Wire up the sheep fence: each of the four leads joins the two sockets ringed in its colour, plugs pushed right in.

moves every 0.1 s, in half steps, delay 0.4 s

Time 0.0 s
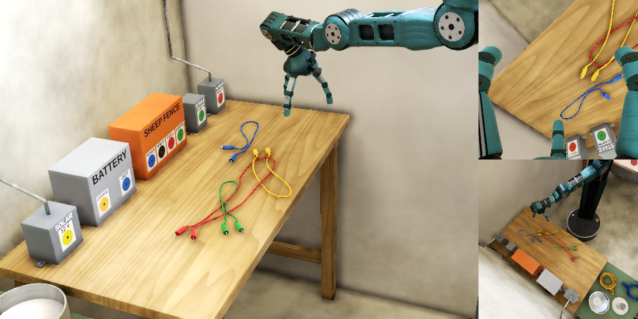C529 R534699691500600500400500505148t500416653i573542653m427542653e559631642

R500502500
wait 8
R497504500500498500500
R491512494496490504500t500506500i495497500m505497500
R484520490493480510500t500512500i490494500m510494500
R481526488492474511500t500511500i490494500m510494500
R480530483493476513500t500509500i491495500m509495500
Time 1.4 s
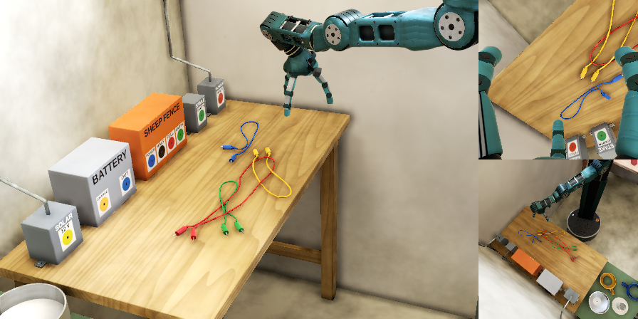C529 R535699691500600500400500505148t500416653i573542653m427542653e560631642

R467544468496494516500t500506500i491495500m509495500
R453562448496512518500t500505500i491495500m509495500
R445568436493508524500t500505500i491495500m509495500
R448566433492494528500t500507500i491495500m509495500
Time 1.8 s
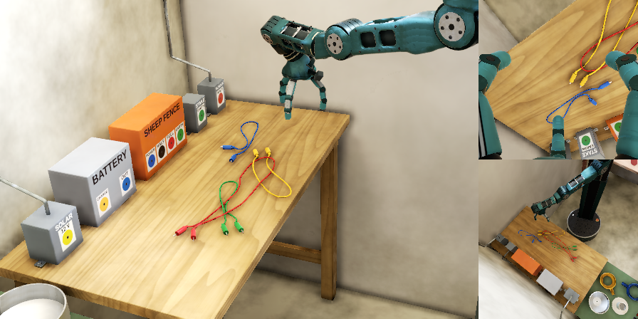C529 R531703688493600494401492489125t500429653i561535653m439535653e561639640

R455564426493486533500t500508500i491495500m509495500
R459558418495484534500t500508500i490494500m510494500
R468550410495486534500t500508500i490494499m510494499
R472540406495488534500t500508500i490494494m510494494
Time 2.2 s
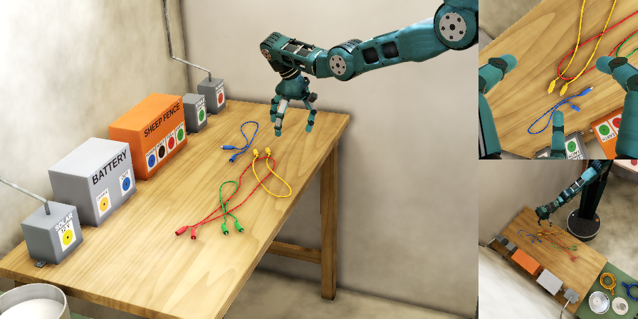C529 R521715677479597491403478493107t500435653i552530653m448530653e561649635

R480532400496490530500t500508500i489494489m510494489
R487524396498492528500t500509499i490494485m510494485
R496516393497494525500t500512493i490494489m510494489
R504512392496494521500t500512489i491495494m510494494
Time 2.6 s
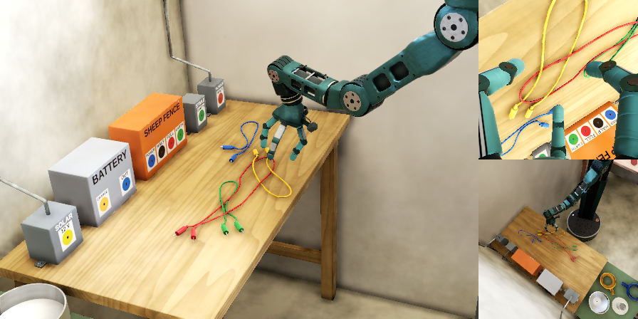C529 R512727657455588483413453484078t500446653i538522651m462522651e571672619

R507506392496496518500t500511487i491495499m509495499
R510504392495496514500t500512490i495497500m505497500
R514504394493496513500t500509494i496498500m504498500
R517504394493496510500t500507498
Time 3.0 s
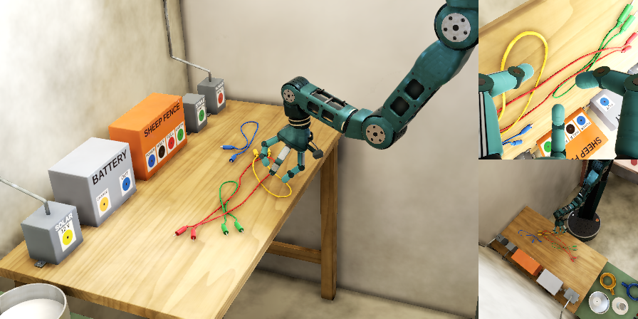C529 R510730637443579480423439481052t500459649i527515637m473515637e580683607

R521504395493496507500t500505500
R524504395493496504500t500505500
R527506395490496502500
R528506396489496500500t500504498i497498498m503498498
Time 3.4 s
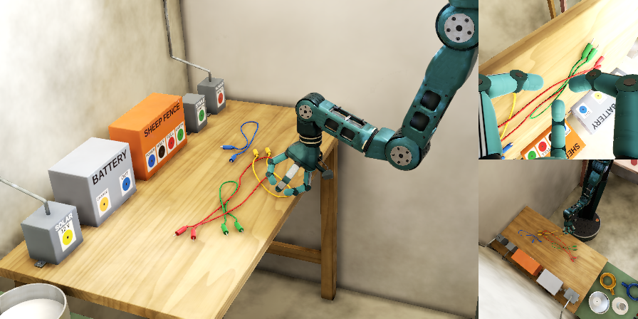C529 R513730614435572476430431482032t500472637i520511637m480511637e591691594

R531508399490496499500t500501500i499500500m501500500
R534510399490496496500
R537512399490496493500t500500501m499501501
R538514401491494492500
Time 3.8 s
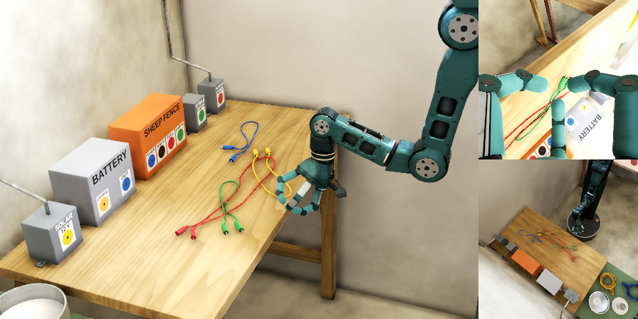C529 R518730592434569470432429484027t500478637i519511637m481511637e602694584

R540516402491494489500
R541516403490494487500
R543518402491492486500
R541518403491492486500
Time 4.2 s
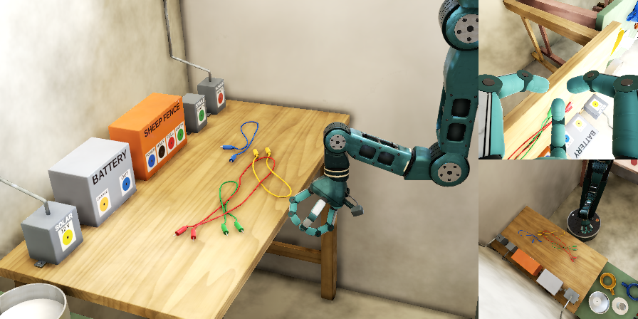C529 R525732570438570465430430487025t500479637i518510636m482510636e612695580

R541518403491492483500
R541516403491492483500
R540512402493492482500
R541510400493492482500
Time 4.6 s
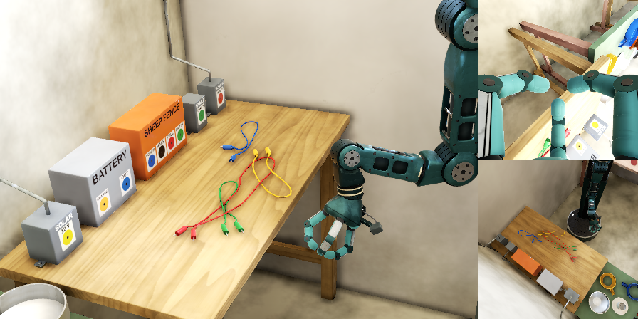C529 R535735549446573458424436487025t500479637i518510636m482510637e616695580

R540504399493492482500
R540500402493492482500
R540496402494492480500
R543492402494492480500
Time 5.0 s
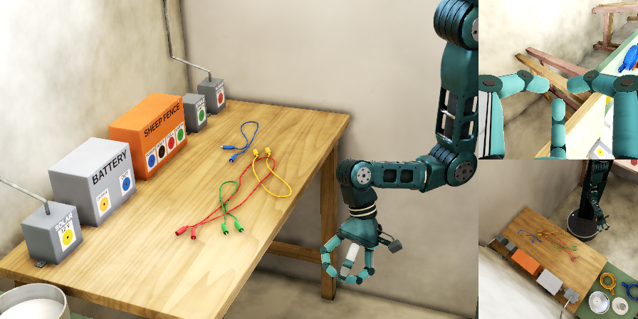C529 R544738528457577452417446486025t500479637i518510636m482510637e614695580

R547486403494492480500
R547484409496492482500
R541484423496494484500
R535486442496494487500
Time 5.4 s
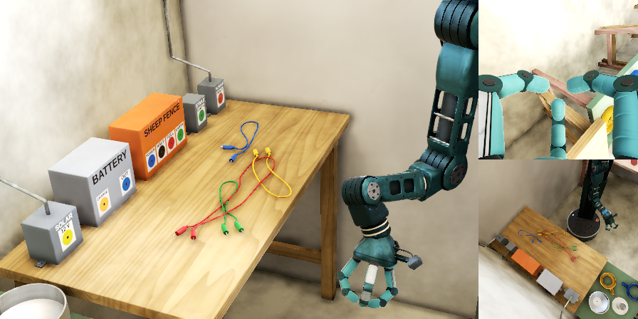C529 R553738507470580447411457484025t500479637i518510636m482510637e608695575

R521492467497496492500
hold
hold
hold
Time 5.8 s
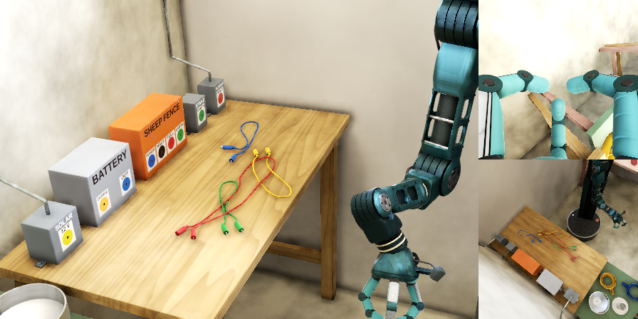C529 R564734488483581444407468481025t500479637i518510636m482510637e601693565

hold
hold
R499504501
hold
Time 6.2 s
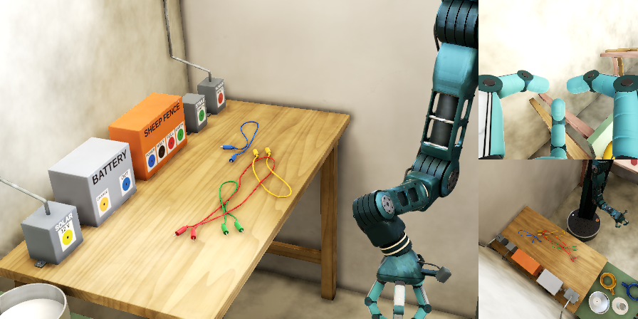C529 R565734487485581443407469480025t500479637i518510636m482510637e600693564

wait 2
B501500498
B502500494
B505500487
B508500479
B511500472
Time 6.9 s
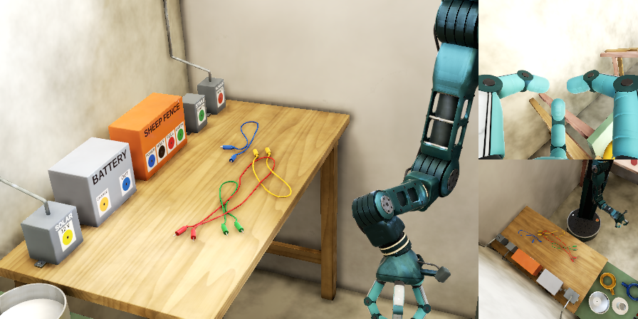C529 R565734487485581443407469480025t500479637i518510636m482510637e600693565

R496504501 B514500465
B516499459
B519499452
B521499448
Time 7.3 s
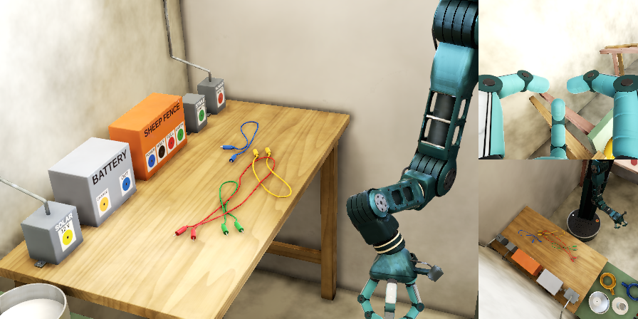C529 R560734489483581444406469483025t500479637i518510636m482510637e598693566

B523499443
B525499437
B527498431
B529498427
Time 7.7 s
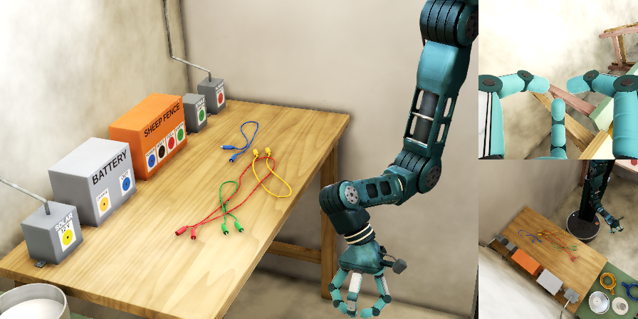C529 R543734500477581446405469494025t500479637i518510636m482510637e590693571

B531498424
R500502503 B532498422
B533497417
B533497415
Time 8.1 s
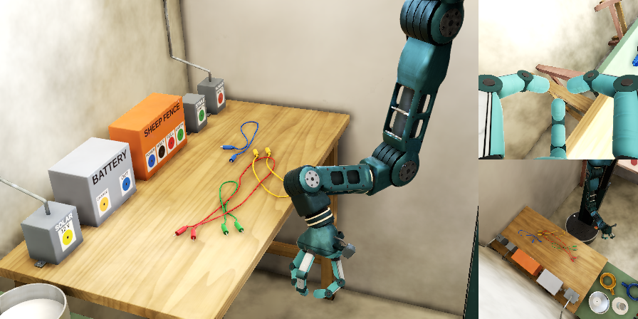C529 R517734522466581452406469514025t500479637i518510636m482510637e576693584

B534497416
B534497416
B535497414
B535497413
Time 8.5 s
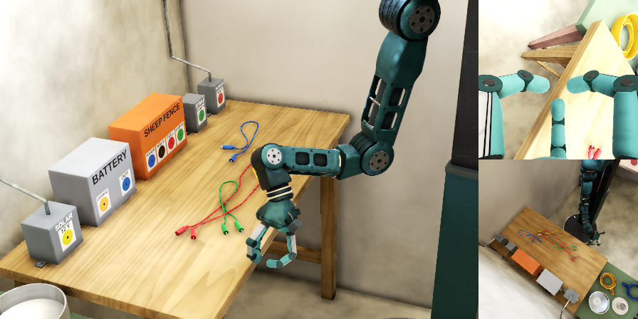C529 R493734554456581461412469536025t500479637i518510636m482510637e566693600

B534497414
B533497416
B533497419
B532497421
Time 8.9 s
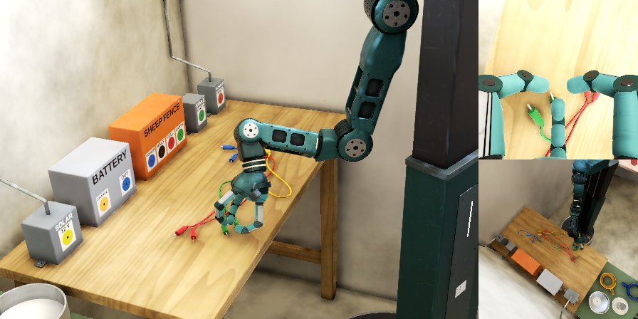C529 R479734587448581472422469554025t500479637i518510636m482510637e560693614

B531497424
B529497428
B528498432
B526498437
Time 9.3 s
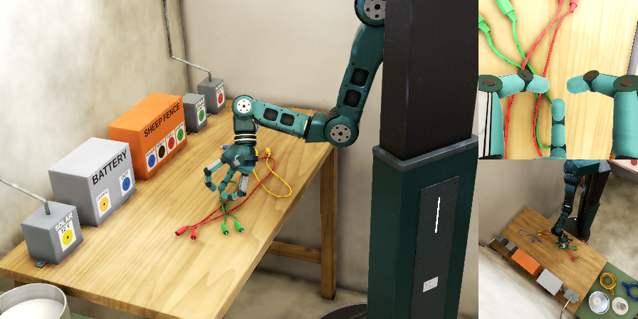C529 R472734628443581486438469572025t500479637i518510636m482510637e557693634

B524498441
B521498445
B519498452
B517498458
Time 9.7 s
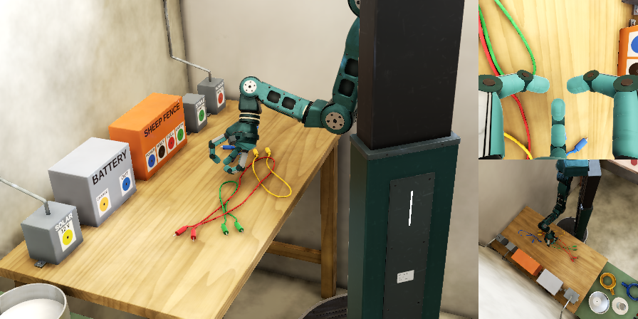C529 R474734665441581498455469584025t500479637i518510636m482510637e559693651

B515498464
R499502499 B511499471
B508499478
B506499483
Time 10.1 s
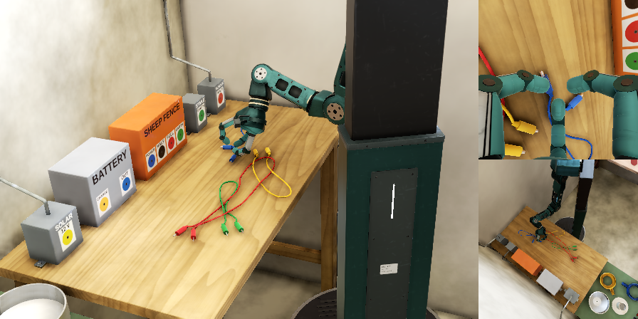C529 R481734691442581508470469590025t500479637i518510636m482510637e562693664

R499500496 B504499489
hold
hold
R494498500 B500500500
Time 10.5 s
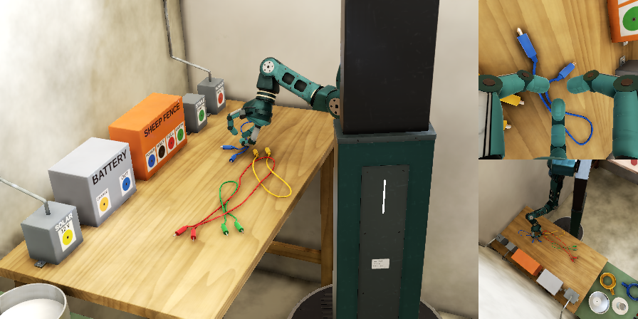C529 R486734704443581513477469592025t500479637i518510636m482510637e565693670

R492496500500498500500
R489494500
R490496502499498499500
R493498502
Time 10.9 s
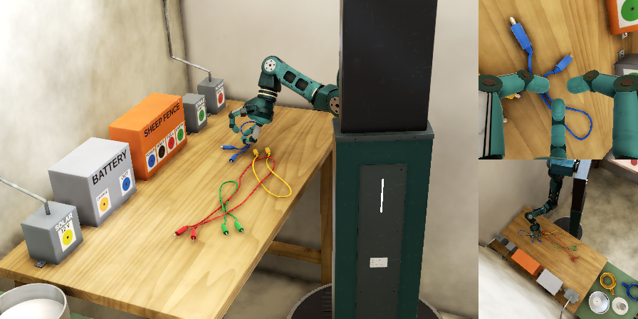C529 R487734707443581514479469593025t500479637i518510636m482510637e565693672

hold
hold
hold
R492520503499496496500t500502499i498499499m502499499
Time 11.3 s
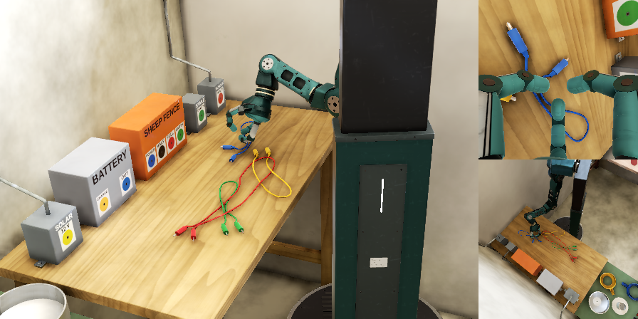C529 R485732707443581513478469593025t500479637i518510636m482510637e563692673

R482538507497492492500t500504498i496498498m504497498
R473548507t500501500i499500500m501499500
R472548506497498497500t500502499i498499499m502499499
R477540503t500501501i499500501m501500501
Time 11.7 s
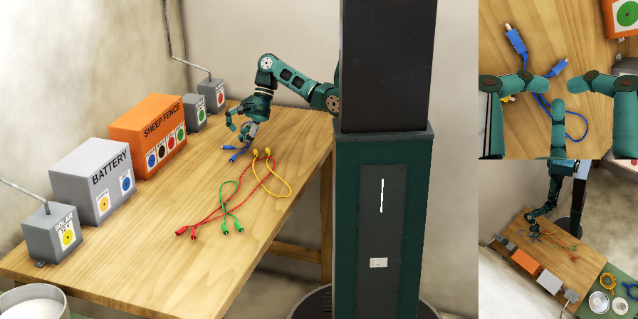C529 R484733707444582512476470593025t500479637i518510636m482510636e562692674

R486528503t500501500i499499500m501499500
R493514502t500502499i496498498m504498498
Rt500501500i499500500m501500500
R500502500t500502499i497498499m503498499
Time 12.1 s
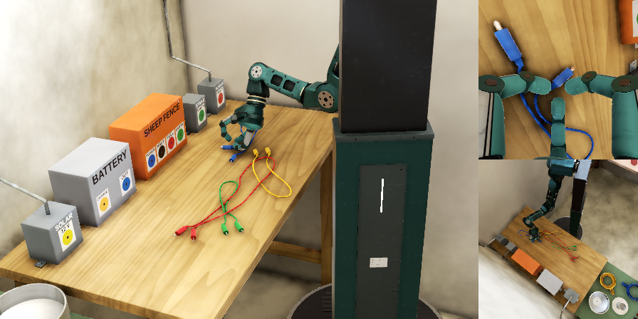C529 R479742708446584509473473592020t500482636i516509635m484509636e558690677

Rt500500501i500500501m500500501
Rt500502499i497498499m503498499
Rt500504501i498499501m502499501
Ri497498501m503498501
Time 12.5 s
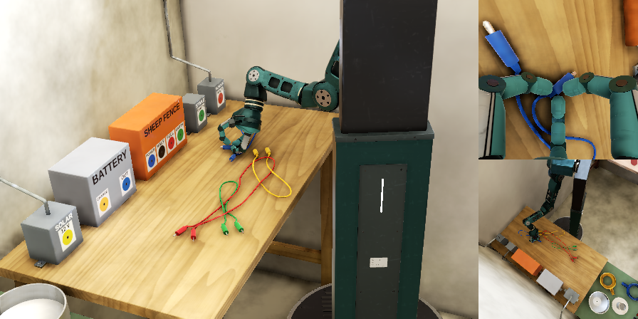C529 R478744708446584509473473592015t500483636i513508635m487508635e556689678

Rt500504501m503498501
Rt500499501m499500501
R500504500t500502498i497499499m503498498
Rt500504497i496498497m505497496
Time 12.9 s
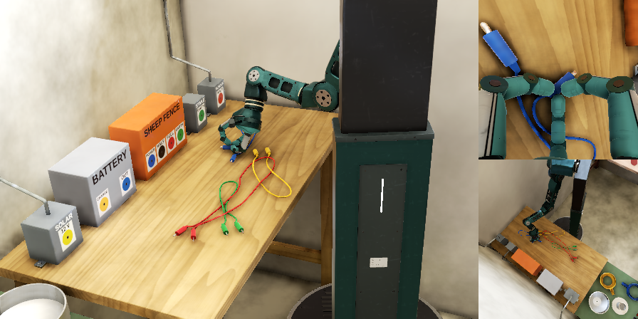C529 R478744708446584509473473592010t500486636i511506635m489506635e556689678

hold
Rt500505497i496498498
Rm506497496
hold
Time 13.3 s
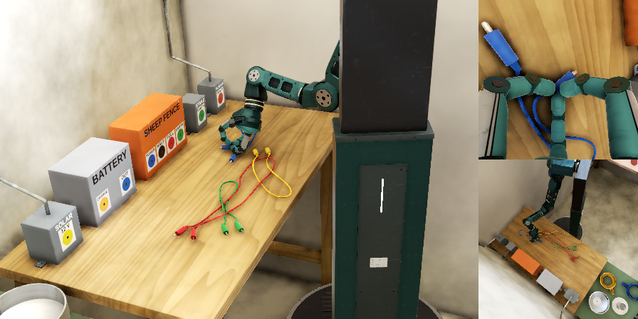C529 R478744708446584509473473592007t500487637i509505635m489506637e556689678

hold
hold
hold
R499492499
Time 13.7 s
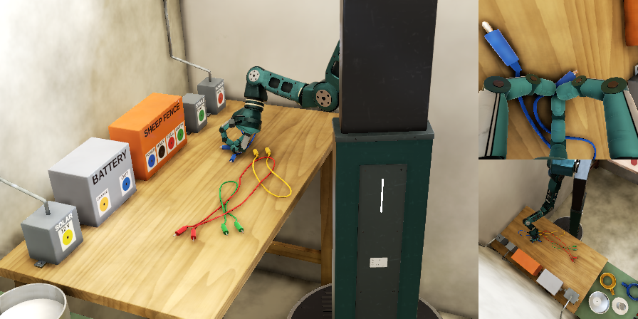C529 R478744708446584509473473592004t500488637i506503633m490506636e556689678

R497478497
R484454485501502501500
R470436471501504504500
R454440455500508506500
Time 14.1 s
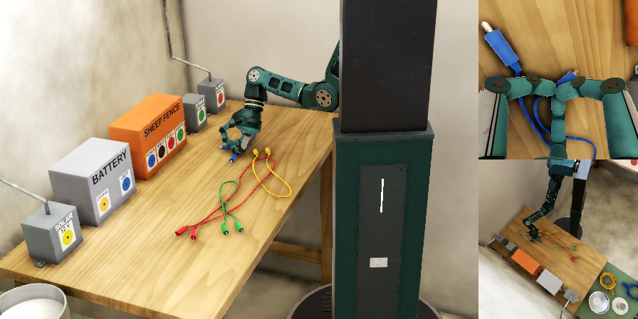C529 R478744708446584509473473592003t500488637i505503633m490506636e556689678

R441456443500510506500
R433476434500510506500
R431490433502512507500
R433498432502512507500
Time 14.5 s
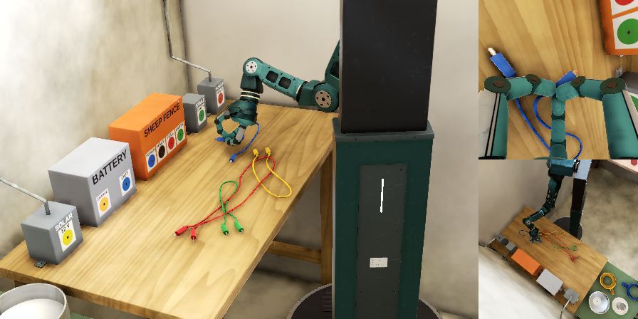C529 R472732703445583511477472593003t500488637i505503633m490506636e554689676

R434498427500512508500t500506496i498499499m507496495
R434498427500512508500i497498499m508495495
R434500427502512507500t500507496m509495494
R430510434500512506500
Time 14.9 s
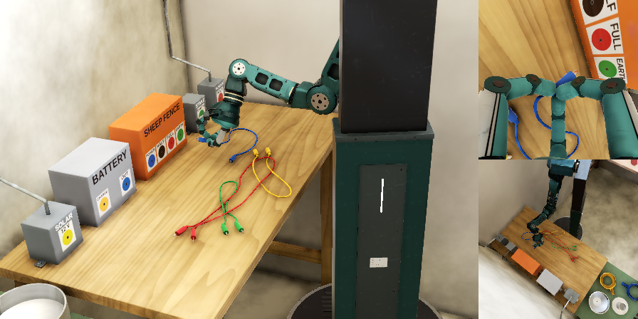C529 R460729690443581516485470594003t500488637i505503633m490506636e550689672

R427520443499512504500i497498498
R437526458499510504500
R453526471500506503500
R476520485
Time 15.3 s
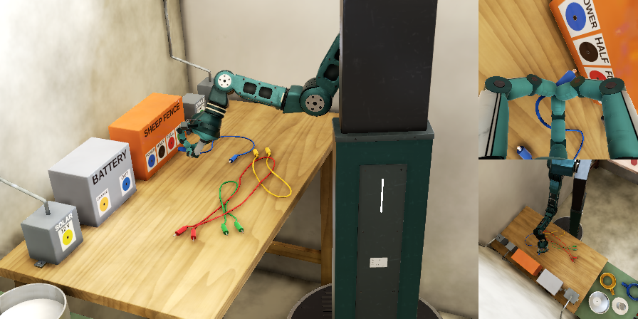C529 R446728675441578522495469595002t500489637i505503633m490506637e544687667

R491508494499500501500
Ri498499499m508495494
Rt500505497i499499500m507496495
R500502503
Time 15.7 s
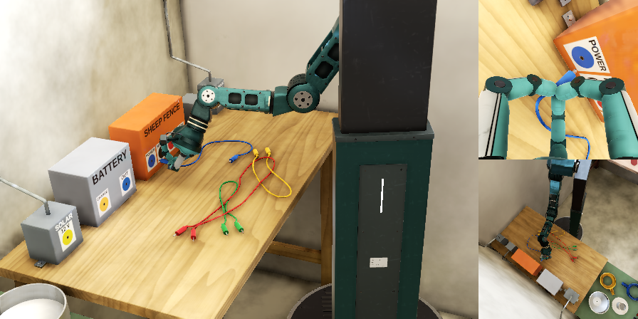C529 R433733667441577526502469595002t500489637i505503633m490506637e533681663

R496502504
R492502506500500497500
R490502507499500496500
R490502507499500496500
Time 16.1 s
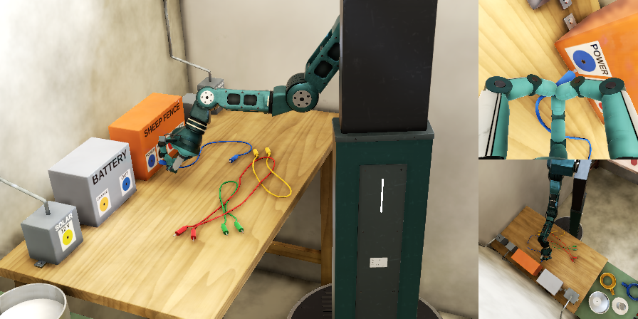C529 R433733667441576525502470595002t500489637i505503633m490506637e533681663

R490502507500498497500
R489502506500498497500
R490502504
R490500504501500501500
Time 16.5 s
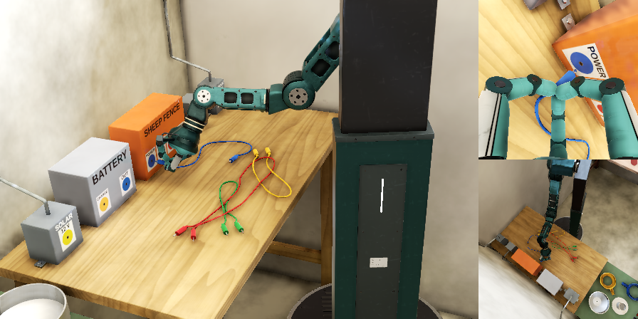C529 R432733668442578525501470595002t500489637i505503633m490506637e531680663

R490502504503500506500
R492502503503500508500
R492500503503500508500
R490498504503500508500t500506496i498499499m508495494
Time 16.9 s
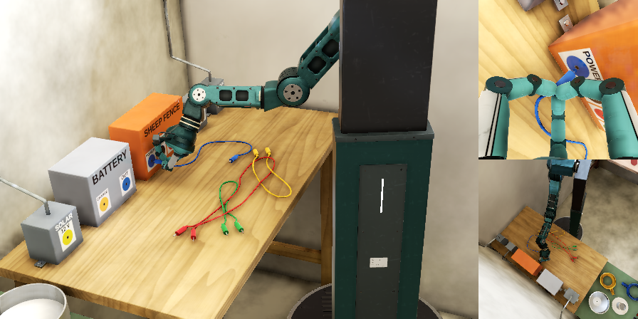C529 R429733669443579525500470595002t500489637i505503633m490506637e528677664

R486500506i497498498m509495494
R485500507501502504500t500507495m510494493
R482498510i496498498
R480498509
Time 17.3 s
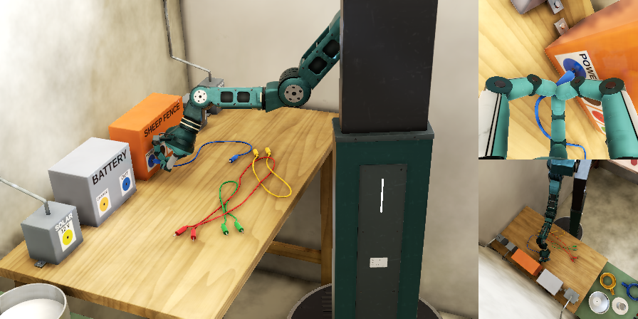C529 R428733670439575526502468595002t500489637i505503633m490506637e529678664

R478498512t500507496
R478498512
R478498512
hold
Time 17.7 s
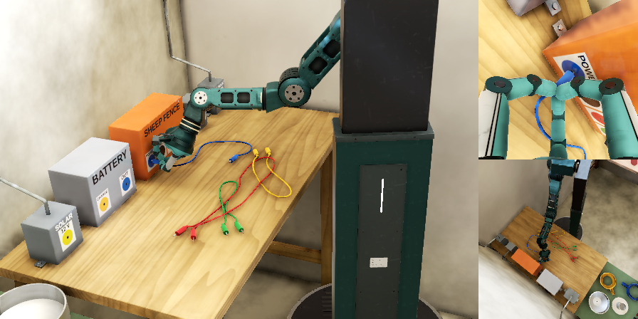C529 R428733670439574527502468595002t500489636i504503633m490506637e528677664

hold
Rt500509494i494497496m513493491
R483498509t500515489i488493489m519489483
R487498507t500518486i484491484m523487477
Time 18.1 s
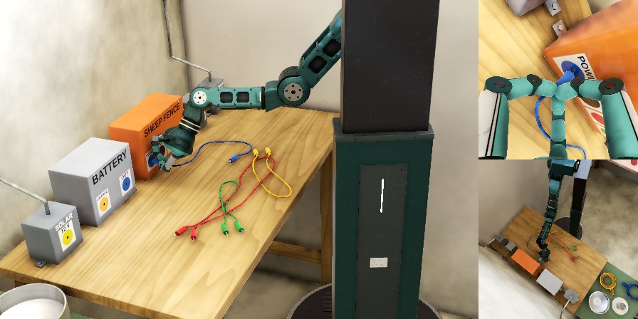C529 R427733670439575527502468595002t500489637i504503633m490506637e527677664

R492498506501500501500i484491484m524486477
R487498507
R483498509
R479498510
R476498513
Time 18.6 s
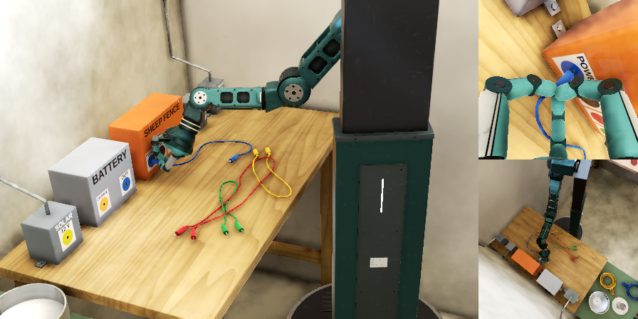C529 R427733670439574527502468595001t500489636i503502632m490506637e528677664

R472498515
R494506503500500500500
hold
R501508499
